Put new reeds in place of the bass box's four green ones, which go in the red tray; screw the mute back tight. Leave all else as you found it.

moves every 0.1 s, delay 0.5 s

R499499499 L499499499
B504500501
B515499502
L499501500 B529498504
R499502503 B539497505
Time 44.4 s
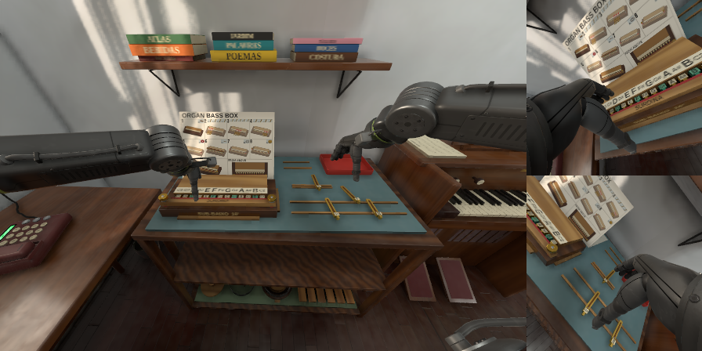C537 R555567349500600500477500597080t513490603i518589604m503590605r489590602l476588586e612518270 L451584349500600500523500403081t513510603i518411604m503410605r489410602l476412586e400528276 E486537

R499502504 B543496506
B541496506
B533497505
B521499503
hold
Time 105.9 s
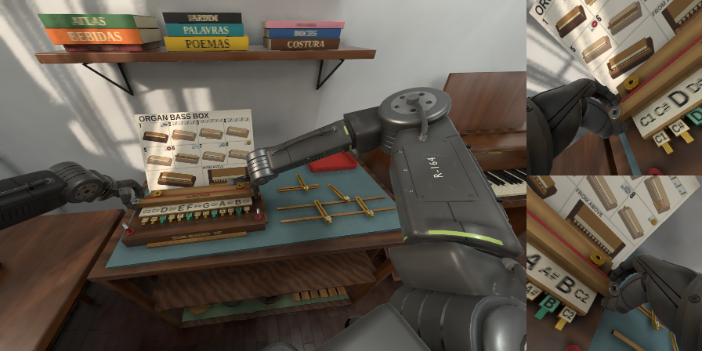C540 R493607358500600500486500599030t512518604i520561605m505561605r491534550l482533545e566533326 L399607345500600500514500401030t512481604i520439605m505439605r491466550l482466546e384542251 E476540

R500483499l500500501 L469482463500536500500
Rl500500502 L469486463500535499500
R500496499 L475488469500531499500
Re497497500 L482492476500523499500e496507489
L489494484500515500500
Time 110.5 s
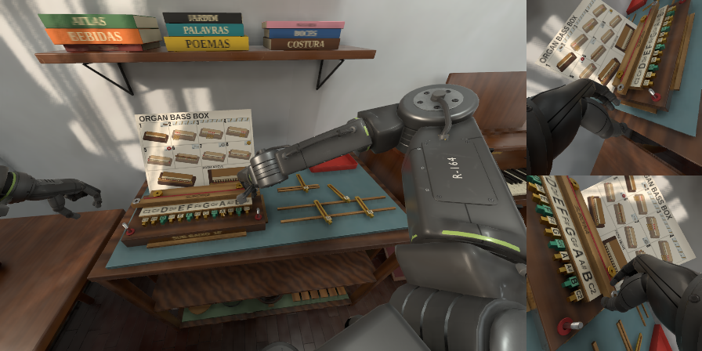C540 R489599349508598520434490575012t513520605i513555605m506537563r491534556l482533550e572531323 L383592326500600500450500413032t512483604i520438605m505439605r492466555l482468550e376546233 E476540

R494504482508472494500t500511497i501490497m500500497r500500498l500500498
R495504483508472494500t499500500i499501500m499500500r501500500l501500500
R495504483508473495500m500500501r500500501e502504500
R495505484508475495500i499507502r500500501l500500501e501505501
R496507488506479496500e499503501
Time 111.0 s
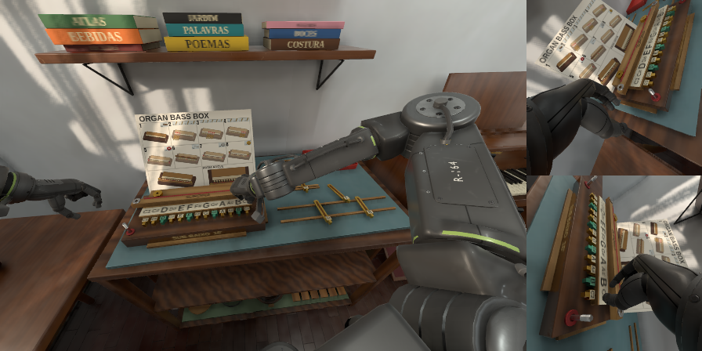C540 R486601343506594534410490543006t513526604i513551605m506537563r491534556l482533550e574534323 L383592326500600500450500413032t512483604i520438605m505439605r492466555l482468550e376546233 E476540

R497510493504484497500e496503502
R498512499502491498500
R499514502501496499500
R500510502
hold
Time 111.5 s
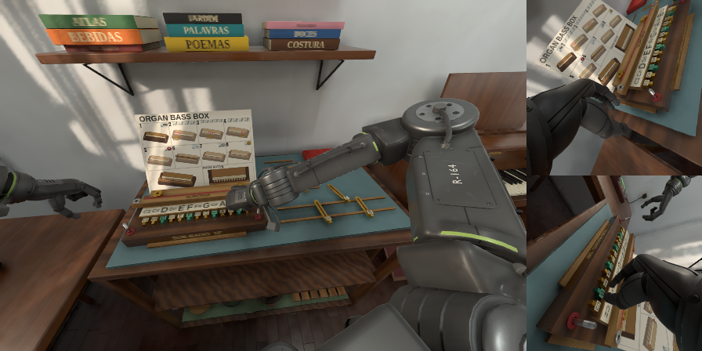C540 R482603335496588547400497498005t512527604i513552605m506537563r492534556l482533550e576536323 L383592326500600500450500413032t512483604i520438605m505439605r492466555l482468550e376546233 E476540

hold
hold
hold
hold
hold
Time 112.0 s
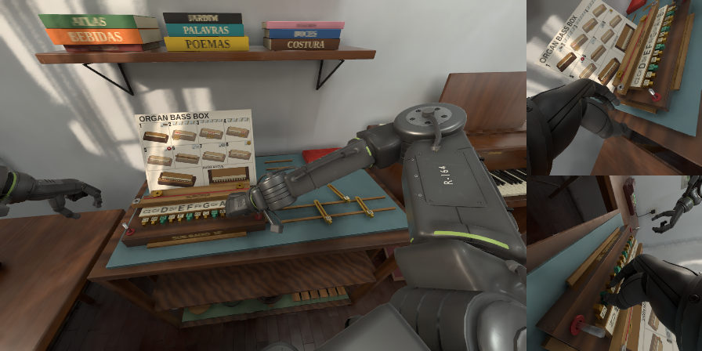C540 R481608335493587549401500486005t512527604i513553605m506537563r492534556l482533550e575538324 L383592326500600500450500413032t512483604i520438605m505439605r492466555l482468550e376546233 E476540

R500504503
R500508507
R499511509
R499511509t500502500i500498500
Rt500505500i500495500
hold
Rt500501500i500498500
Rt501506498i501494498m500500499r500500499l501500499
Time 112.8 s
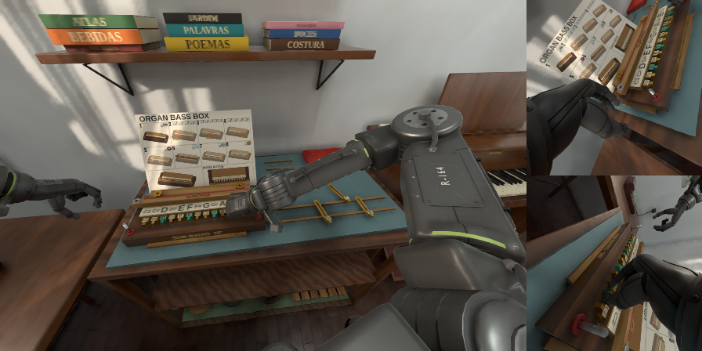C540 R481610337493587549401500486005t512527604i513553605m506537563r492534556l482533550e574539325 L383592326500600500450500413032t512483604i520438605m505439605r492466555l482468550e376546233 E476540

Rt501508497i501492497m500500497r500500497l501500498
R501500499t501506498i501494498
R502499493i501494498m500500497l500500498
R503499486m500500497r500500498l500500498
R503499480i501493498r500500498
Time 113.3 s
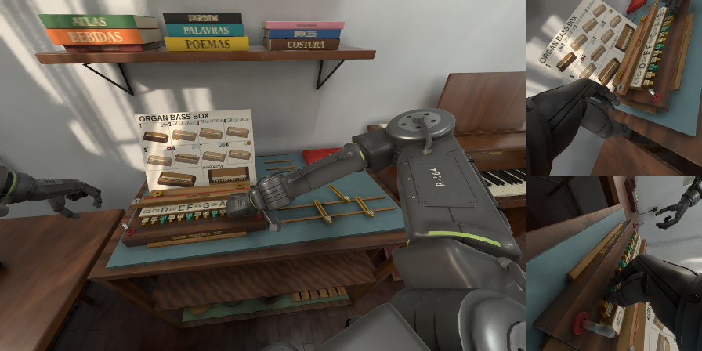C540 R481613339493587549401500486001t512530604i513549606m506537563r492534556l482533550e574541325 L383592326500600500450500413032t512483604i520438605m505439605r492466555l482468550e376546233 E476540

R504500477t500506498m500500497r500500498l500500498
R504500478t500507498r500500498
R503499481t500505499i501494498
R502499487t500502499i500498499m500500501r500500501
Rt500499500i500501500l500500501
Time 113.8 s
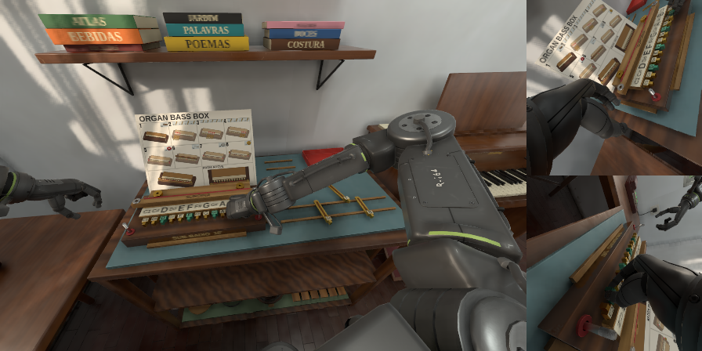C540 R481613336493587549401500486000t513531604i513548605m506537558r492534552l482533547e574542325 L383592326500600500450500413032t512483604i520438605m505439605r492466555l482468550e376546233 E476540

Rt500499500i500502500
R501498499i500501500
R500492499t500499500
R496486499t500498500i499502500e495486500
R481486503
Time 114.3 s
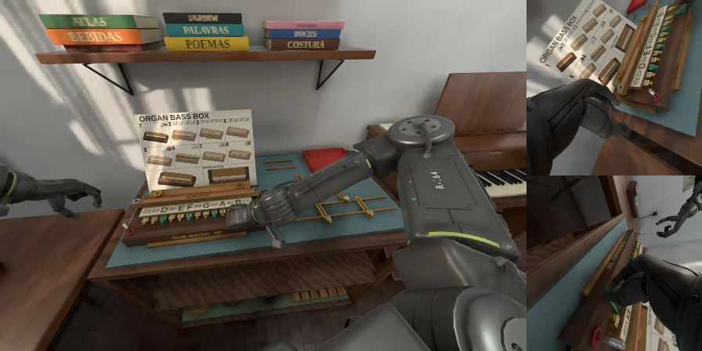C540 R482613328493587549401500486000t512531604i513548605m506537557r492533551l482533545e575544325 L383592326500600500450500413032t512483604i520438605m505439605r492466555l482468550e376546233 E476540

R466491507i500502500m500500502r500500502l500500501
R456496510t500498500m500499503r500500503l501499502
R455499510i500501500m500499503
R464503510m500499503
R476507510m499500502r500500501l500500501
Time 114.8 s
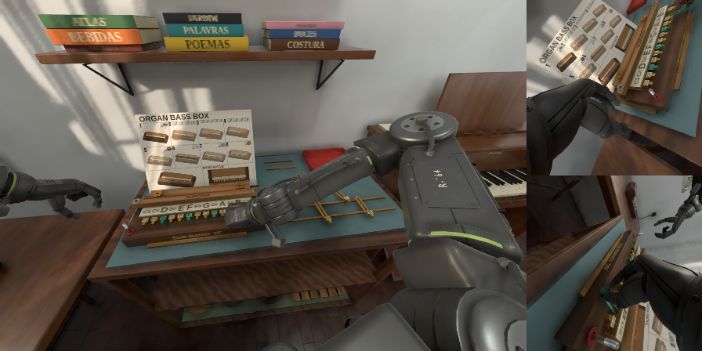C540 R481610328493587549401500486003t512528604i513550605m506537557r492533551l482533546e575542325 L383592326500600500450500413032t512483604i520438605m505439605r492466555l482468550e376546233 E476540

R488510511
R496512510t500502500i500497500l500501502
R499508507t500504500i500495500
Ri500495500
Rt500504500
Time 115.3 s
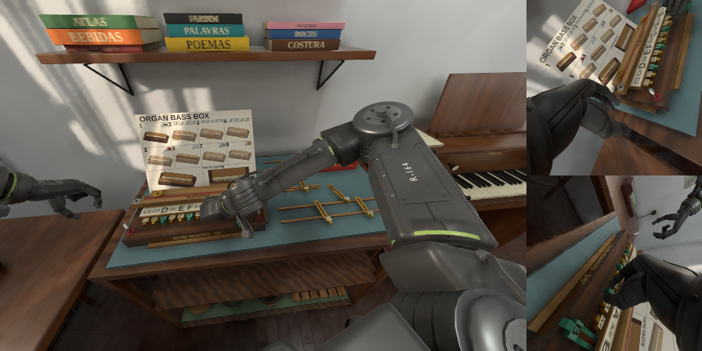C540 R465609332494587549401501486005t512526604i513552605m506536561r492533554l483532548e558539329 L383592326500600500450500413032t512483604i520438605m505439605r492466555l482468550e376546233 E476540

Rt501503499i501495498
Rt501508497i502491496m500500498r500501498l500500498 L501499499
R501500498i501492497m501500497r500500497
R502500493
R503499486m500500497r500500498l501500498e499500500
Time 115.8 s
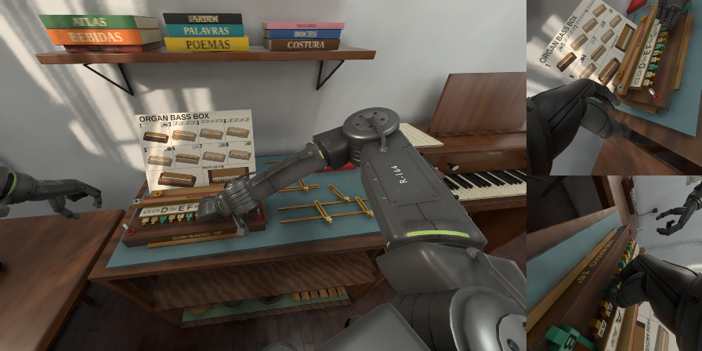C540 R461613336493587549401500486000t512529604i513548606m505536562r492533555l482533550e554542330 L383592326500600500450500413032t512483604i520438605m505439605r492466555l482468550e376546233 E476540

R504499480t501508498r500500498e498500500
R504499478i501492497m500500497r500500498l501500498
R504499478r500500498l500500498
R504499481t501507498i501493498
R503500487t500502499i500498499m500500501r500500501l500500501
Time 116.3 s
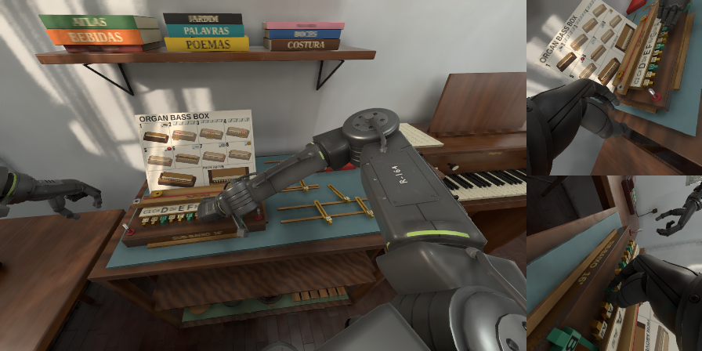C540 R461613335493587549401500486000t513530604i514547605m506536559r492533553l482533548e554543330 L383592326500600500450500413032t512483604i520438605m505439605r492466555l482468550e376546233 E476540

Rt500499500i500501500
Rt500499500i500501500
R501498499t500498500i500502500
R501494499t500498500i500503500
R501490498t500496500i499504500
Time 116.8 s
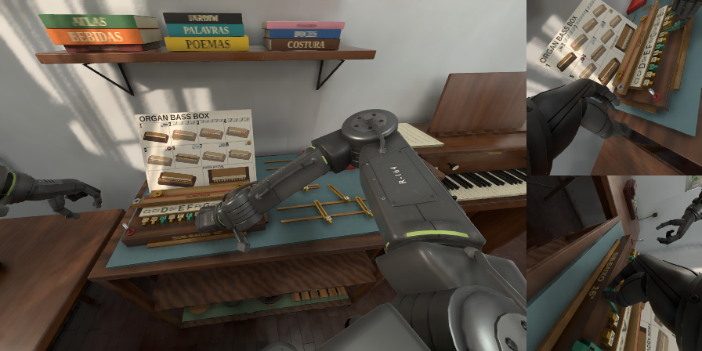C540 R463613327493587549401500486000t513530604i514547605m506537556r492533550l482533546e554543331 L383592326500600500450500413032t512483604i520438605m505439605r492466555l482468550e376546233 E476540

R501487498t500497500i499504500m500500502r500500501l500500501
R501487499i499504500r500500502
R501491499l500500501
Rt500499500m500500502r500500502l500500501
Rl500500501
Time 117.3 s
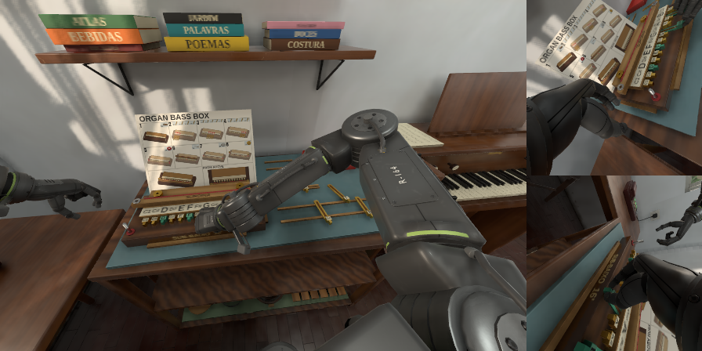C540 R463612325493587549401500486003t512527604i513550605m506537557r492533551l482533547e554543330 L383592326500600500450500413032t512483604i520438605m505439605r492466555l482468550e376546233 E476540

Rm500500502l500500501
Rr499500501l500500501
R500500500t500502500i500498500m500500502r499501502l500500501
R491500502t501503499i501496499m500500501r500501501
R480500505t500501500i500499500
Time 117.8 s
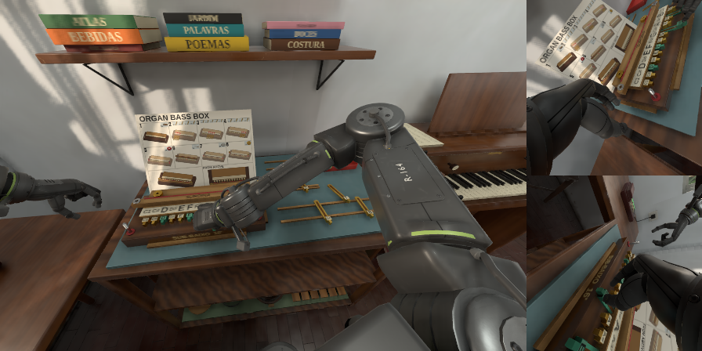C540 R463608325493587549401500486008t512524604i513554605m506537561r492533554l482533549e554540330 L383592326500600500450500413032t512483604i520438605m505439605r492466555l482468550e376546233 E476540

R464500508t500503499i500497499e465497501
R454501510t501508498i501493498m500500498r500500498l500500498e455498499
R456503511t500499501i500501501m499500500r499500500l501500500
R466506512t500500501i500499500
R480510513t499495501i499504501m500500501r500500501l500500501
R491512512t500501501i500499501
R498509508501500501500t500504501i500498501
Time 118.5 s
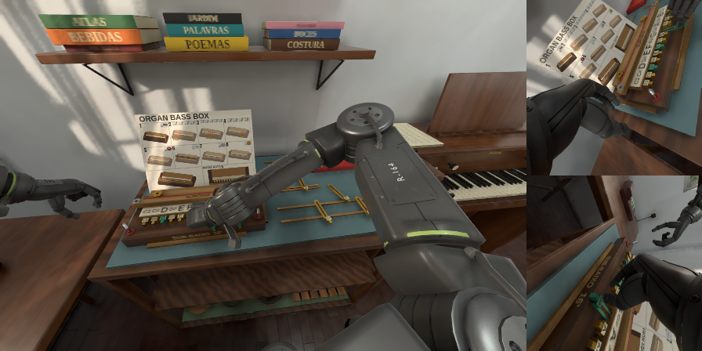C540 R456608327493587549401500486005t513527604i513552605m506536562r492534555l482533550e548540330 L383592326500600500450500413032t512483604i520438605m505439605r492466555l482468550e376546233 E476540

Rt500505500i500496500
Rt501505498i501494498
R501499500t500502500i500497500
Rt500503499i500498499
R501499499t500509498i501493498m500500499r500500499
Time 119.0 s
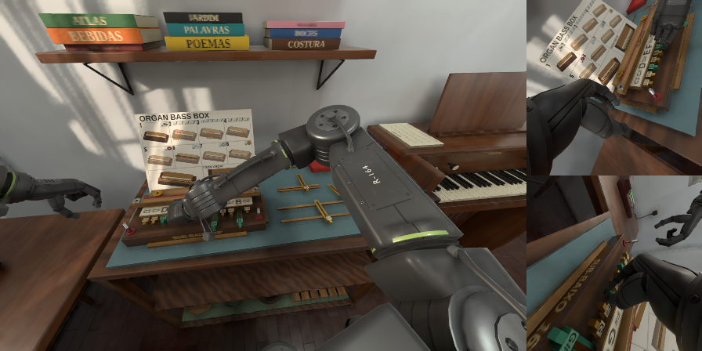C540 R443611332494587549401500486004t512527604i513551605m505537562r492534555l482533550e535542330 L383592326500600500450500413032t512483604i520438605m505439605r492466555l482468550e376546233 E476540

R502499493t501514495i502488495m500500497r500500497l501500498
R503499486t501514495i502487495
R504499480t501512496i502488496m500500497l501500498
R505499477t501511496i502489496m500500497r500500498l500500498
R505500478r500500498
R504500481t501508497i501492497
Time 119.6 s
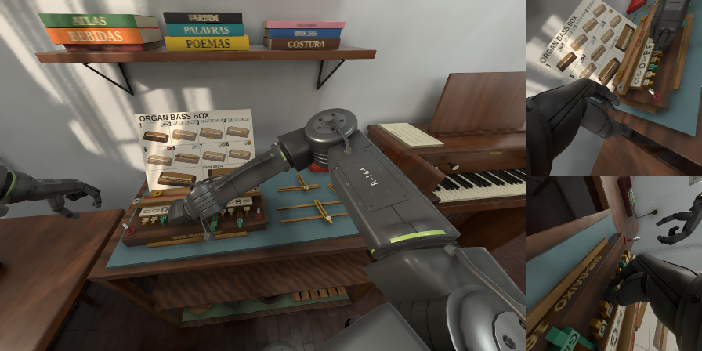C540 R442613333493587550401500486000t513530605i513548606m505537562r492534555l482533550e535543330 L383592326500600500450500413032t512483604i520438605m505439605r492466555l482468550e376546233 E476540

R503499488t500503499i500497499m500500501r500500501
Rt500499500i500501500l500500501
R501499498t500499500i500501500
R501498499e498495499
R500492499i500501500
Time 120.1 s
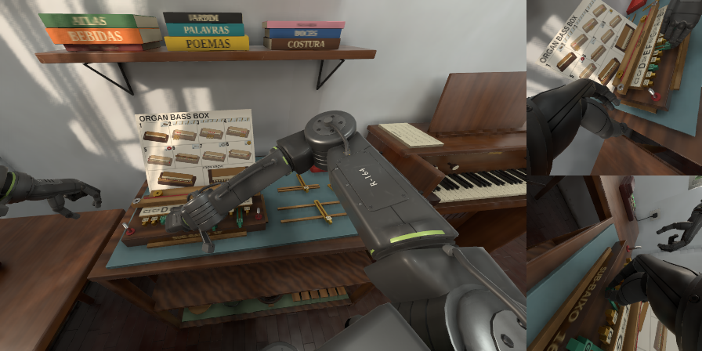C540 R443612327493586550401500486000t513532605i513548606m506537558r492534552l482533547e535544330 L383592326500600500450500413032t512483604i520438605m505439605r492466555l482468550e376546233 E476540

R496485499t500497500i499504500
R482486503t500496500
R467490507m500500501r500500501l501500501
R457496510i500501500m500500502r500500502l500500501
R456500510m500499503l500500501
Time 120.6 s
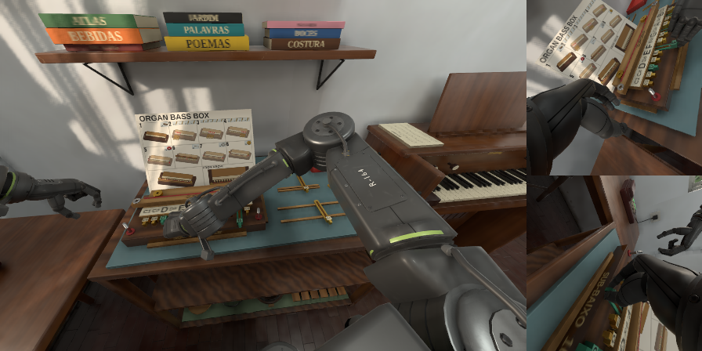C540 R444612323493587550401500486001t512530605i513549606m506537558r492534552l482533547e534544330 L383592326500600500450500413032t512483604i520438605m505439605r492466555l482468550e376546233 E476540

R465504510m500500502r500500502l500500501
R477507511m500500502l500500501e478506493
R488510511l500500501e487506496
R495511511t500504500i500496500e494509499
R499508507t500506500i500494500
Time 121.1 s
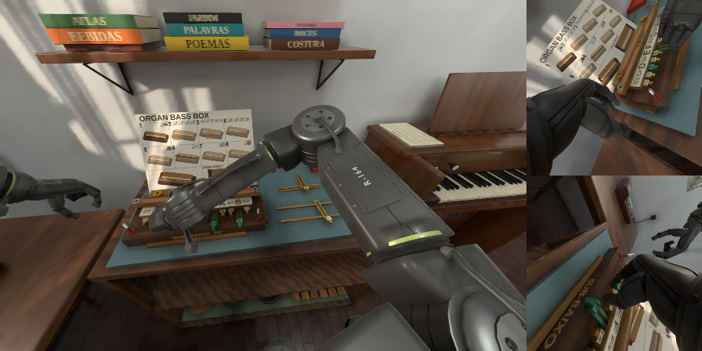C540 R434608325494587550401500486006t512526605i513553606m506537559r492534553l482533548e526541328 L383592326500600500450500413032t512483604i520438605m505439605r492466555l482468550e376546233 E476540

Rt500503500i500497500
Rt501507498i501493498m500500499
Rt501511496i502489496m500500497r500500498l501500498
Rt501511496i502489496
Ri502489496m500500497r500500497
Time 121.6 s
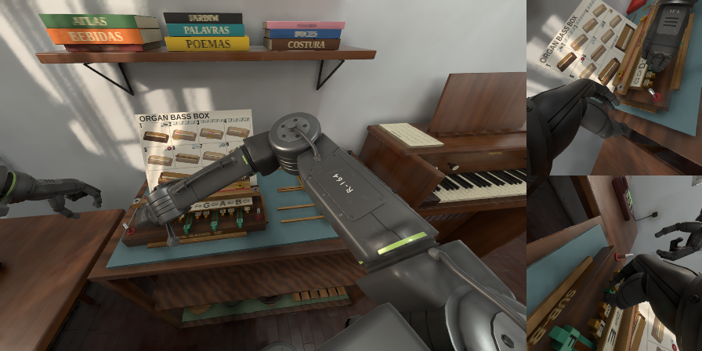C540 R424611329494587550401500486006t512526605i513553606m506536562r492534555l482533549e517544325 L383592326500600500450500413032t512483604i520438605m505439605r492466555l482468550e376546233 E476540

R502499493m500500497l500500498
R503499486r500500498
R504499480t501511496i502488495m500500497r500500498l500500498
R505499477r500500498l500501498
R505499478m500500498r500500498
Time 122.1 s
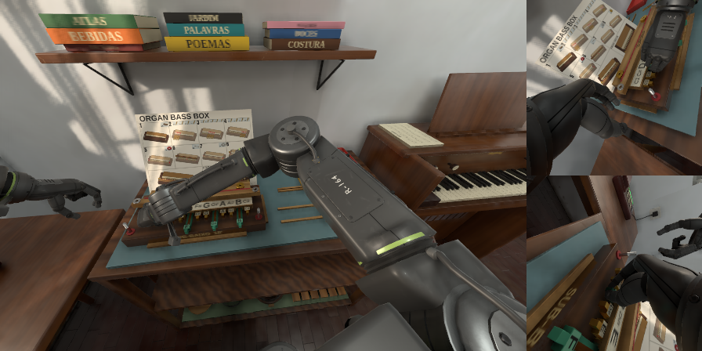C540 R423613331493587550401500486000t513532604i513548605m506537560r492534554l482533548e517545325 L383592326500600500450500413032t512483604i520438605m505439605r492466555l482468550e376546233 E476540

R504499481t501509497i502491497l500500499
R503499487t500503499i500497499r500500501l500499500
Rt500499500i500501500m500500501l500499501
Rt500499500
Rt500498500i500502500
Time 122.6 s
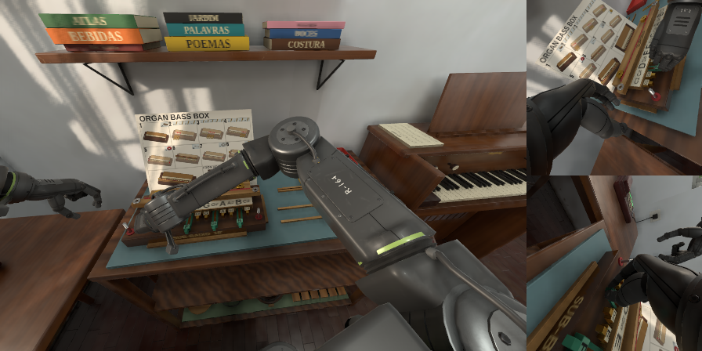C540 R424613325493586550401500486000t513532604i514547605m506537556r492534550l482533545e517545325 L383592326500600500450500413032t512483604i520438605m505439605r492466555l482468550e376546233 E476540

R501493499t500498500i500502500
R501485499t500496500i499505500m500500501r500500501l500500501
R501476499t500496500m500500502r500500502e501480497
R502471499l500500501e503477497
R502472499t500498500m500500502r500500502l500500501
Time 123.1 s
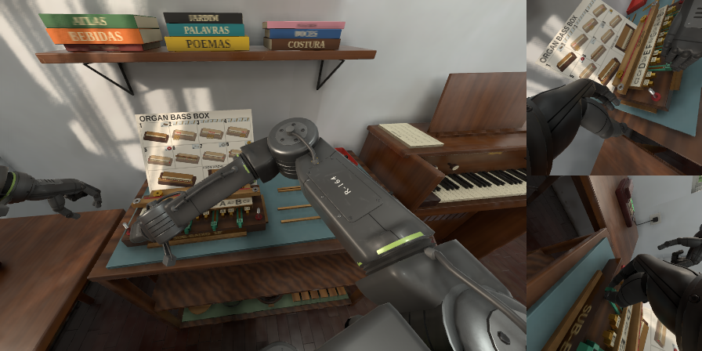C540 R425613320493586550401500486000t513530604i514549605m506537555r492534551l482533545e516546325 L383592326500600500450500413032t512483604i520438605m505439605r492466555l482468550e376546233 E476540

R502478499i500501500l500500501
R501486499m499500502r500500502l500500501
Rr500500502l501500503
Rm500500502
Rm500500502
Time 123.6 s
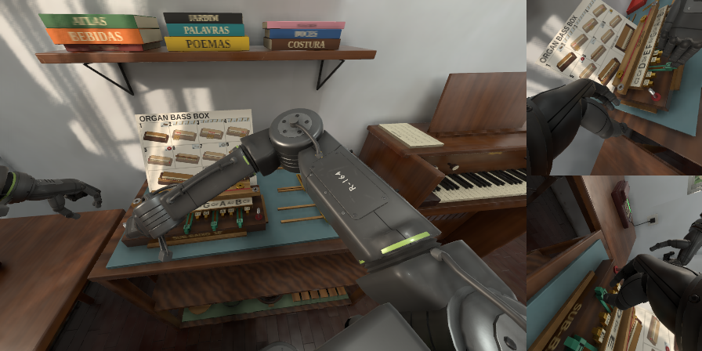C540 R425606319493586550401500486007t513525604i513554605m506537557r492534552l482533546e517540324 L383592326500600500450500413032t512483604i520438605m505439605r492466555l482468550e376546233 E476540

hold
hold
Rt500496501i500505501m500500504
Rt500486502i501516502m499502518
Rt500474501i503525501m498519536
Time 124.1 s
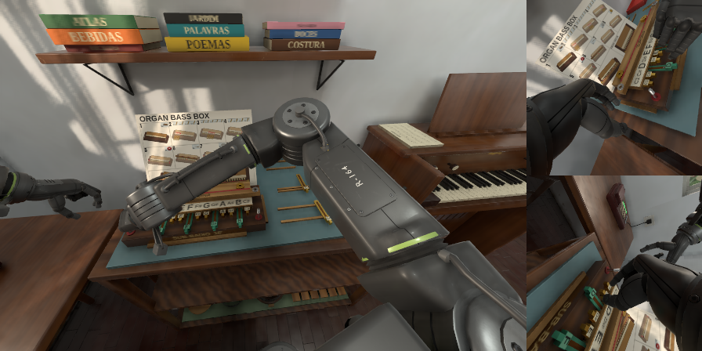C540 R425600319493587550401500486008t513524604i513555605m505537560r492533555l482533550e518536324 L383592326500600500450500413032t512483604i520438605m505439605r492466555l482468550e376546233 E476540

Rt500471498i503526498m499547537
Rt500479497i506518497m500546523
Rm502533506
Rm502514500
hold
Rt500502501i500497501m500496500
R501499500499504501500t500507501i500492500m500489500
